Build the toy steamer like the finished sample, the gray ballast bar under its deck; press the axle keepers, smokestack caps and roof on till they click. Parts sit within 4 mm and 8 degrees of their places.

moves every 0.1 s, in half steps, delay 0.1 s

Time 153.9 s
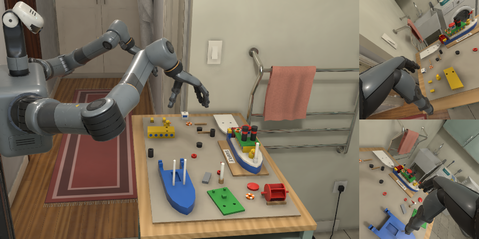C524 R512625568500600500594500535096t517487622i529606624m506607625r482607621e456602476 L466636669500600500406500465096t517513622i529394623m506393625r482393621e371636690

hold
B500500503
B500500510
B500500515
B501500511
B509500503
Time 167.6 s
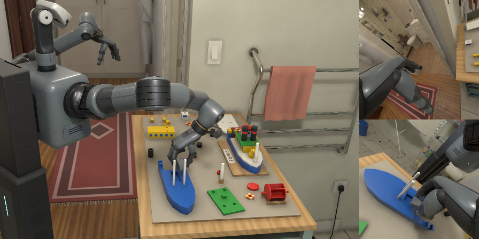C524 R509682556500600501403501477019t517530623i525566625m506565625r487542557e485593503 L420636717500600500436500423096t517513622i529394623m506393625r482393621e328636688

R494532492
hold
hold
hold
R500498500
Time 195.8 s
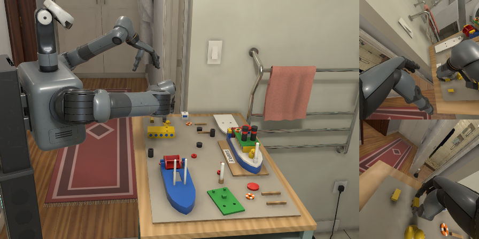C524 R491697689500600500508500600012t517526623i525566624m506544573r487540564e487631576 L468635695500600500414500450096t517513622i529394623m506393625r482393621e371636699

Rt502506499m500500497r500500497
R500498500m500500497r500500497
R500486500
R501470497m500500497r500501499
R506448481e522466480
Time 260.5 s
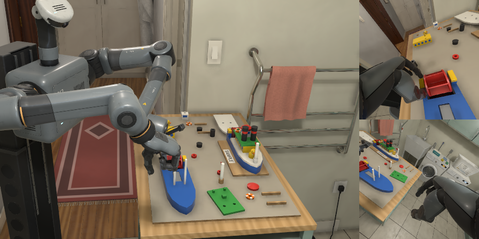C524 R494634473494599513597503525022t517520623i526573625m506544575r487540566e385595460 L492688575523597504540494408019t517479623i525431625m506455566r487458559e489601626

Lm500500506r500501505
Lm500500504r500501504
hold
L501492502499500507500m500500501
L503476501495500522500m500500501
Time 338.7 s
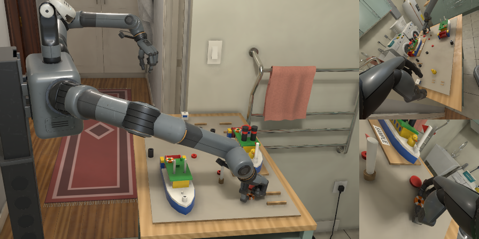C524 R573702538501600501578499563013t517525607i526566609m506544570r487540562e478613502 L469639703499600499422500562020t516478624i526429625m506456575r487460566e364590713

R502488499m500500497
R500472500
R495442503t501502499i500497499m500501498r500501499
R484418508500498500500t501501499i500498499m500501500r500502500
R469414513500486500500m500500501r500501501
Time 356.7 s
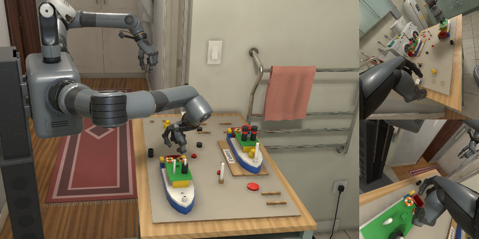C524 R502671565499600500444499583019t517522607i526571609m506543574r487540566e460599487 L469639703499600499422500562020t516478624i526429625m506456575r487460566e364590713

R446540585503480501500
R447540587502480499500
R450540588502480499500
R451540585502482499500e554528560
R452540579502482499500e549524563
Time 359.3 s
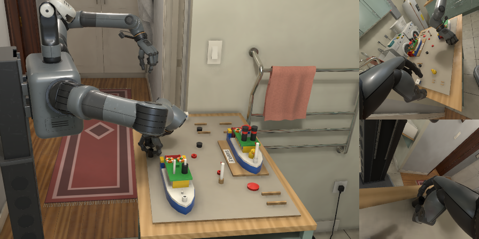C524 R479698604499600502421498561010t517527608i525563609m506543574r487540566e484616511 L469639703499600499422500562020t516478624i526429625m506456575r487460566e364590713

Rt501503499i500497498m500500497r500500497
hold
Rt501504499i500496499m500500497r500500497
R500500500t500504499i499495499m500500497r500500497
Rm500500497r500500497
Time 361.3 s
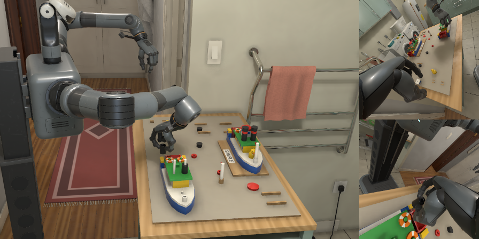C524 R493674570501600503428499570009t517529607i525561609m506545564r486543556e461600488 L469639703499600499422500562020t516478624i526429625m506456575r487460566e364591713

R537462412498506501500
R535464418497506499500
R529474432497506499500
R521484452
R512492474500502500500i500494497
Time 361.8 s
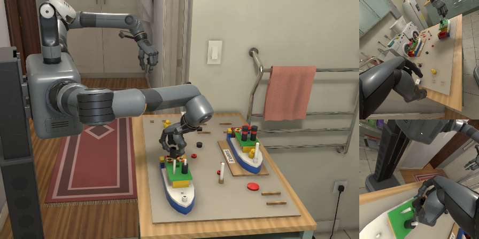C524 R502664547502600503433499574009t517528607i525561609m506545564r486543556e450596483 L469639703499600499422500562020t516478624i526429625m506456575r487460566e364591713

Rt501502499i500496498
R500502500498500501500m500499501r500500502
Rm500499502r500499503
Rm500499503
R498504501501500502500
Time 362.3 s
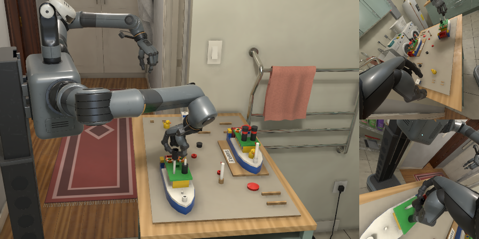C524 R504663544502600502433499575008t517528607i525562609m506544565r487542558e450596483 L469639703499600499422500562020t516478624i526429625m506456575r487460566e364591713

R499508503503500505500
R499508503
R501508502501500502500
R498510501
R498510501
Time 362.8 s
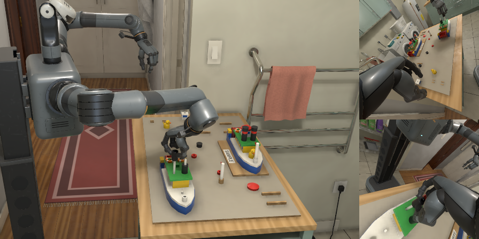C524 R504665544499600503434497575008t517528607i525562609m506544567r487542559e451596483 L469639703499600499422500562020t516478624i526429625m506456575r487460566e364591713

R500508500m500500499
R500508500
Rt501503499i500495498r500500499
hold
R500500500m500501499
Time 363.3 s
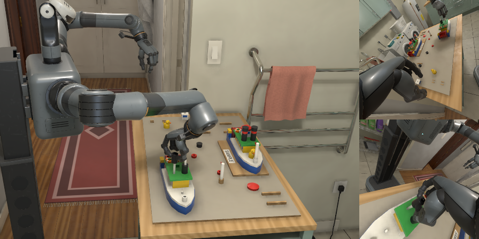C524 R504668544499600503433497575008t517528607i525562609m506544566r487542559e452597483 L469639703499600499422500562020t516478624i526429625m506456575r487460566e364591713

Rt500503499r500501499
R500502500m500500499
R500516500i500495497m500500499
R500530500t501504499m500500499r500500499
R500538500
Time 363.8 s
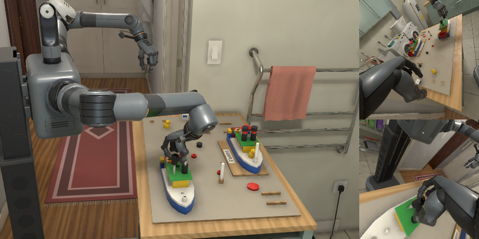C524 R504670544499600503434497575008t517528608i525561609m506545565r486543557e452597483 L469639703499600499422500562020t516478624i526429625m506456575r487460566e364591713

R498538501m500500499
R498534501
R500524500
R500514500t501502499i500497498m500500501
Rm500500502r500500502
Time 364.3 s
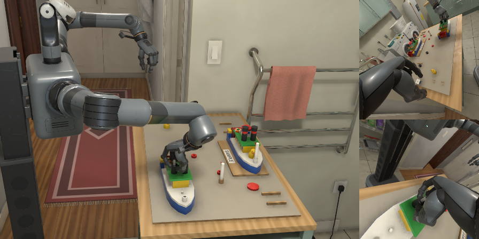C524 R504679544499600504434496575009t517528608i525561609m506545564r486543557e454599484 L469639703499600499422500562020t516478624i526429625m506456575r487460566e364591713

Rm500500503r500499502
Ri500496499r500499502
Ri500497499
Rt500501500i500499500m500500499r500501500
Rt500499500i500501500r500501499
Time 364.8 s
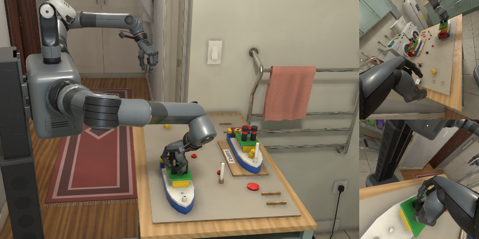C524 R503679544499600504434497575009t517528607i525562609m506545567r487542559e454599484 L469639703499600499422500562020t516478624i526429625m506456575r487460566e364591713

Rt500498500i500501500
Rt500498500i500502500
Rt500497500i500503499
Rt500496500i500504500
Rt500498500i500504500m500499503r500499503
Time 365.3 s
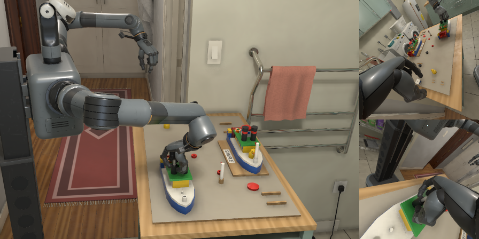C524 R504679544499600503434497575014t517525607i526565609m506545565r487542558e454599484 L469639703499600499422500562020t516478624i526429625m506456575r487460566e364591713

Rm500500505r500499505
Rm500500506r500499505
Rm500500506r500499505
hold
R500496500r500499503
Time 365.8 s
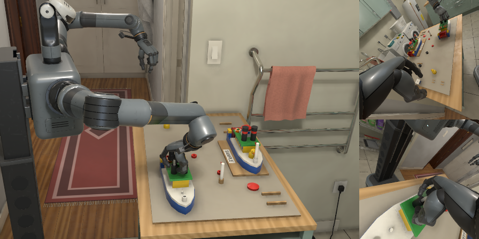C524 R504679544499600503434497575016t517524607i526568609m506544573r487541565e454599484 L469639703499600499422500562020t516478624i526429625m506456575r487460566e364591713

R500476500m500500501
R500454504
R509444527
R518450554498498501500t500499500i500502500e531498518
R526486579498494501500e557508534
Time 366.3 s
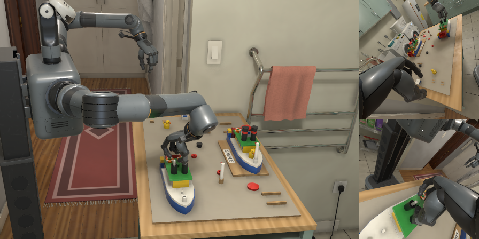C524 R505669548499600503433497575016t517524607i526568609m506544575r487540567e454598484 L469639703499600499422500562020t516478624i526429625m506456575r487460566e364591713

R530524592500492500500
R531542594500492500500
R531546590499492498500
R529548590499492498500
R527550591501492497500
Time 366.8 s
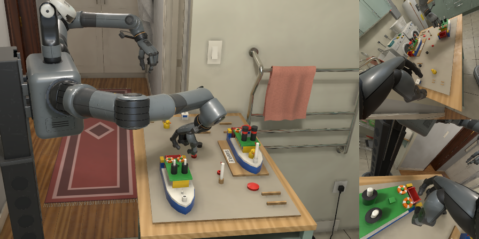C524 R513676573498600502428498569018t517523607i526570609m506544575r487540567e472604497 L469639703499600499422500562020t516478624i526429625m506456575r487460566e364591713

R529550590501492497500
R530550592499492498500e549536585
R529550590499492498500e544534592
R528546584501492497500
R522542567501494497500
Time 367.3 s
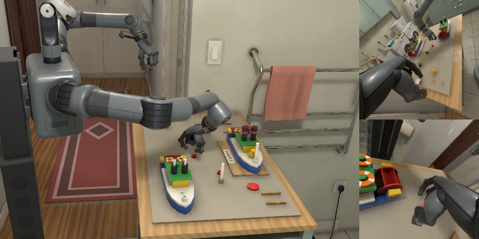C524 R522690598498600501422498563018t517523607i526570609m506544575r487540567e488615519 L469639703499600500422500562020t516478624i526429625m506456575r487460566e364591713

R514534547
R508520521501498497500
R503506505
hold
hold
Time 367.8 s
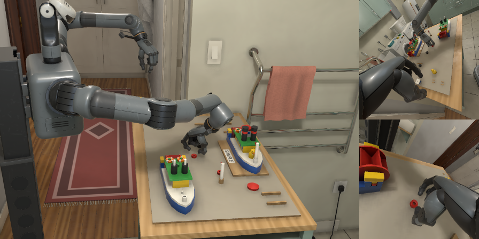C524 R525696607499600501421499561018t517523607i526570609m506544575r487540567e491621532 L469639703499600499422500562020t516478624i526429625m506456575r487460566e364591713

R499514498
R499528498500502500500
R499530498
R499524498
R499514498502500499500
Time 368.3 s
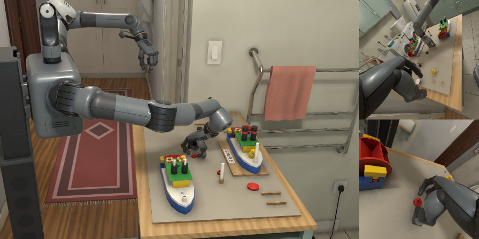C524 R524701606499600501421499562018t517523607i526570609m506544575r487540567e491624532 L469639703499600499422500562020t516478624i526429625m506456575r487460566e364591713

hold
hold
Rt500503500i500497500
Rt500505500i499495500
hold
Ri499495500
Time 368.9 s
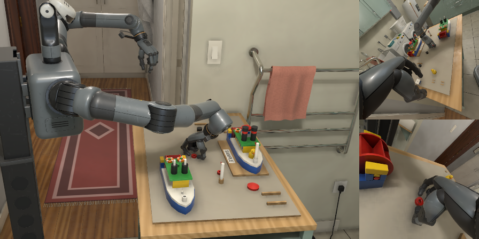C524 R524702606500600502421499562015t517525607i526568609m506544575r487540567e491625532 L469639703499600499422500562020t516478624i526429625m506456575r487460566e364591713

Ri499495500
Rt500502500i499495500
Rt500498500i500499500
Rt501501499i500499499m500500499r500500499
Rt501502499i500498498m500500497r500500497
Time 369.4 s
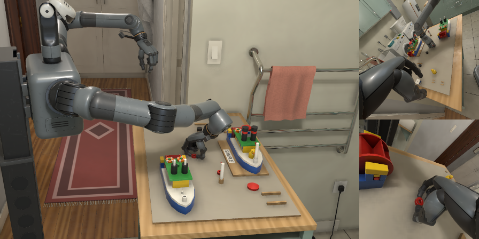C524 R524702606500600502421499562010t517527608i525562609m506544575r487540567e491625532 L469639703499600499422500562020t516478624i526429625m506456575r487460566e364591713

Rt501504499i500497499
Rt500503499i500496499m500500497r500500497
Rm500500497r500500497
Rm500500497r500500497
R500498500m500500497r500500497
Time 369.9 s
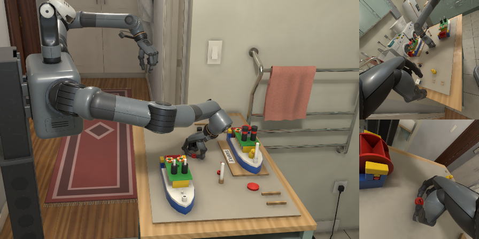C524 R524702606500600502421499562008t517528607i525562609m506544570r487540563e491625532 L469639703499600499422500562020t516478624i526429625m506456575r487460566e364591713

R500486500
R500470496t501503499m500500497r500501498e500478491
R492450475500506500500e495462462
R484436450500514500500e484454428
R476436425500518500500r500501499e472454407
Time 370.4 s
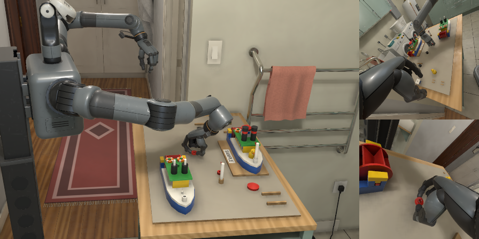C524 R524696604500600502423499563008t517529607i525562609m506544566r487541559e490620528 L469639703499600499422500562020t516478624i526429625m506456575r487460566e364591713

R473442413500518500500e458452402
R470448408499518503500e450454409
R470450408499518503500
R471452410499518503500
R470452408499518503500
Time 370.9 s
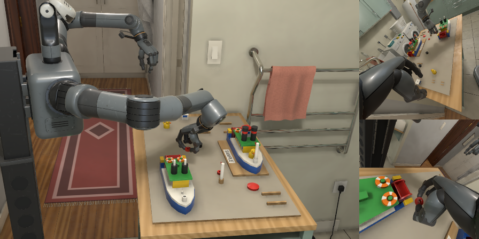C524 R516680581500600501435499576008t517529607i525562609m506544565r487542558e478607502 L469639703499600499422500562020t516478624i526429625m506456575r487460566e364591713

R472450407499518503500
R472450407498518501500
R472456407498516501500
R472464411499516503500
R476488429499514503500
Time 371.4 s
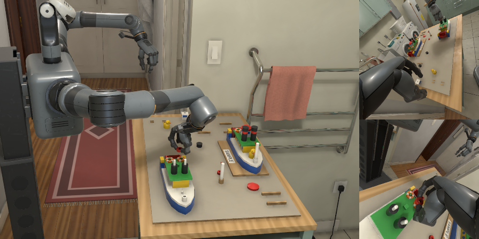C524 R507667555501600501449500586008t517529607i525562609m506544565r487542558e455597485 L469639703499600499422500562020t516478624i526429625m506456575r487460566e364591713

R485510452498510501500
R495512476
hold
hold
hold
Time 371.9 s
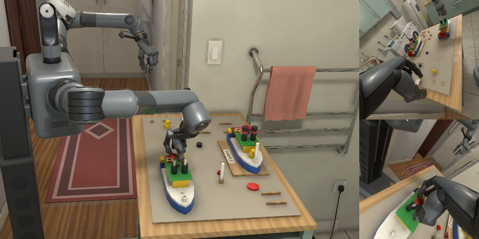C524 R503667544500600500456500590008t517529607i525562609m506544565r487542558e445594481 L469639703499600499422500562020t516478624i526429625m506456575r487460566e364591713

R500500500
R502504499503500501500
R502508499504500500500
R503510501504500498500
R501510502504500498500
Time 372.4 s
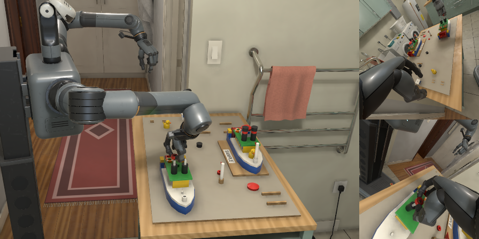C524 R504668544500600502455498589008t517529607i525562609m506544565r487542558e446594481 L469639703499600499422500562020t516478624i526429625m506456575r487460566e364591713

R500510500
R500512500
R500512500t500502500i500496498
R500510500
R500510500
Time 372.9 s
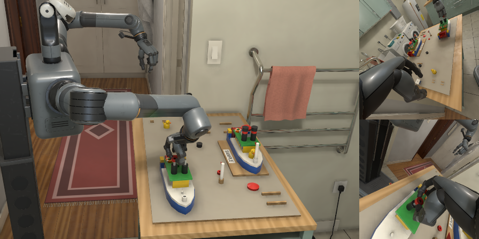C524 R504671544500600503455497589008t517529607i525562609m506544565r487542558e446595481 L469639703499600499422500562020t516478624i526429625m506456575r487460566e364591713

R500510500
R500510500
R500510500
R500510500
R500510500
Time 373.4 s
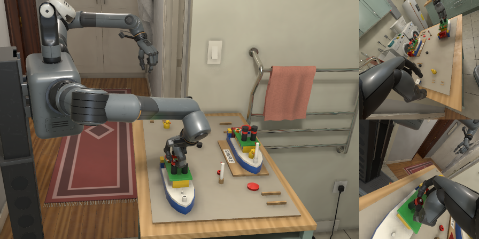C524 R504673544500600503455497589009t517528608i525562609m506544565r487542558e447595482 L469639703499600499422500562020t516478624i526429625m506456575r487460566e364591713

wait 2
Ri500497499
Rt500501500i500499500
Rt500499500i500501500
Rt500498500
Rt500498500i500502500
Rt500497500i500503500
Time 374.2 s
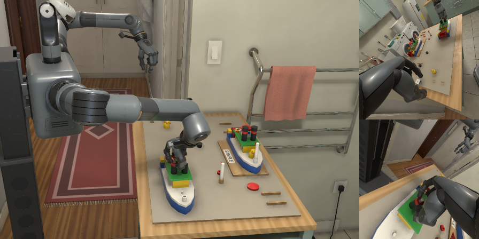C524 R504675544500600503455497589011t516527608i525563609m506544565r487542558e448596482 L469639703499600499422500562020t516478624i526429625m506456575r487460566e364591713

Rt500496500i500504500
Rt500498500i500504500m500500504r500499503
Rm500500506r500499505
Rt501501500m500500506r500499506
Rm500500505r500499505
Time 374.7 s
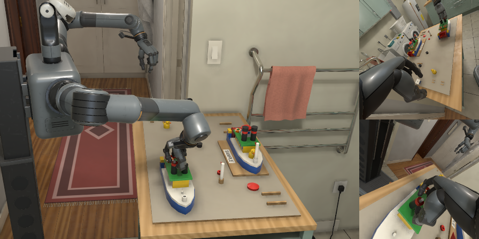C524 R504675544500600503455497589016t516523608i526568609m506544570r487541562e448596482 L469639703499600499422500562020t516478624i526429625m506456575r487460566e364591713

hold
R500498500m500500502r500500502
R500484500
R504468504m500500501
R529462522500496500500
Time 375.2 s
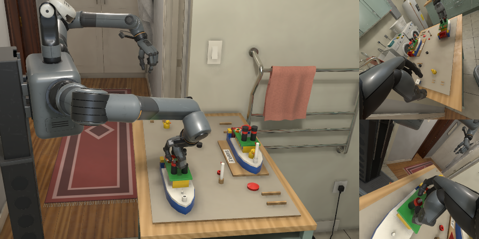C524 R504672544500600503455497589016t517524608i526568609m506544574r487540566e447595482 L469639703499600499422500562020t516478624i526429625m506456575r487460566e364591713

R559464542500492500500t500498500i500502500
R579478557500490500500
R587494562498492501500t500499500e593524557
R588502566498492501500
R587504564499490498500
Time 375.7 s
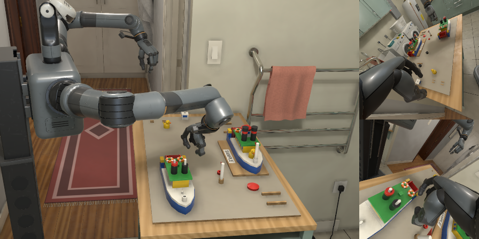C524 R523666557499600503449497586018t517523608i526570609m506544575r487540566e463600490 L469639703499600500422500562020t516478624i526429625m506456575r487460566e364591713

R585510563499490498500
R583520559499490498500
R572548551499490498500e557536592
R556576541498492496500
R537592526
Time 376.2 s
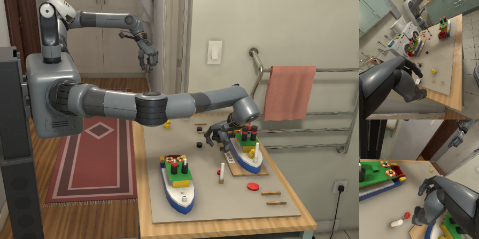C524 R545674573499600502441498581018t517523608i526570609m506544575r487540566e485610513 L469639703499600500422500562020t516478624i526429625m506456575r487460566e364591713

R521598512499498498500
R510586502
R503566501e503528519
R500536500e504510512
Re501502502
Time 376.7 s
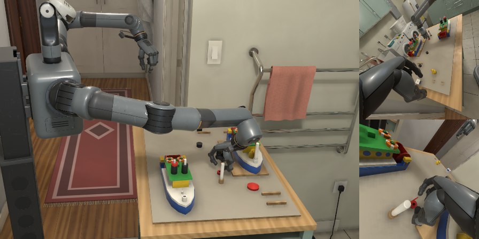C524 R549696576499600502440498580018t517523608i526570609m506544575r487540566e490622526 L469639703499600499422500562020t516478624i526429625m506456575r487460566e364591713

hold
hold
R499514498
R499526498
R500528500
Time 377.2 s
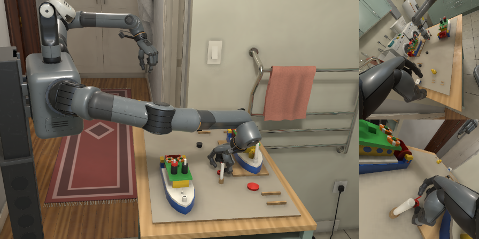C524 R549698576500600502440498580018t517523608i526570609m506544575r487540566e490623527 L469639703499600499422500562020t516478624i526429625m506456575r487460566e364591713

R500522500
R500514500
hold
hold
Rt500503500i500497500
Rt500505500i500495500
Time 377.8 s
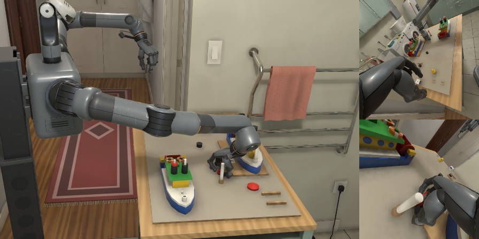C524 R549702576500600502440498580018t517523608i526570609m506544575r487540566e490626528 L469639703499600499422500562020t516478624i526429625m506456575r487460566e364591713

hold
Ri500495500
Ri500495500
Rt500502500i500495500
Rt500499499i500499499
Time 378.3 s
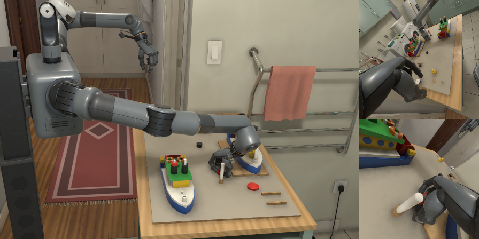C524 R549702576500600502440499580010t517527608i525563609m506544575r487540566e490626528 L469639703499600499422500562020t516478624i526429625m506456575r487460566e364591713

Rt500501499i500498499m500500498r500500498
Ri500498498m500500497r500500497
Rt501504499i500497499m500500497r500500497
Ri500496499m500500497r500500497
Rm500500497r500500497
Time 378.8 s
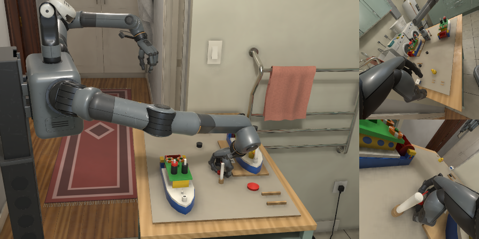C524 R549702576500600502440499580009t517528607i525562608m506544573r487540564e490626528 L469639703499600499422500562020t516478624i526429625m506456575r487460566e364591713

Rt500503499m500500497r500500497
R499498498m500500497r500500497
R500486500m500500497r500501498
R500470500
R497444499m500501498r500501499
